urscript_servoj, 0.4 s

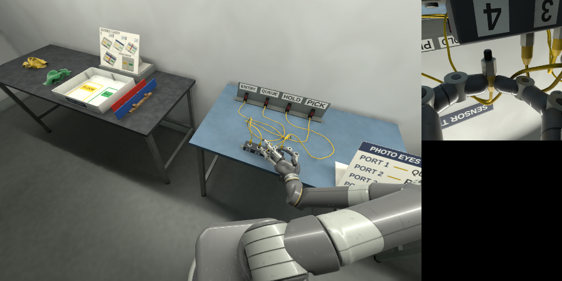R joints 86 72 30 129 -36 -82 -87, 541 -275 91, 99 -10 -4, 10 98 14, 5, tips 0 -16 158, 30 95 176, 0 12 160, -30 98 175. Torso joints 829. Base. Camera 16 148 833, 63 -6 -77, -10 -100 0
servoj([1.4987, 1.2634, 0.5291, 2.2441, -0.6304, -1.4338, -1.5176])
rq_move(246)
set_thumb([0.000, -0.016, 0.158])
set_index([0.030, 0.095, 0.176])
set_middle([0.000, 0.012, 0.160])
set_ring([-0.030, 0.098, 0.175])
set_torso([0.829])
set_base([0.000, 0.000, 0.0000])

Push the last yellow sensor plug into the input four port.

servoj([1.5001, 1.2665, 0.5292, 2.2431, -0.6291, -1.4304, -1.5231])
rq_move(255)
set_thumb([0.000, -0.003, 0.150])
set_middle([0.000, -0.009, 0.146])
set_base([0.000, 0.000, 0.0002])
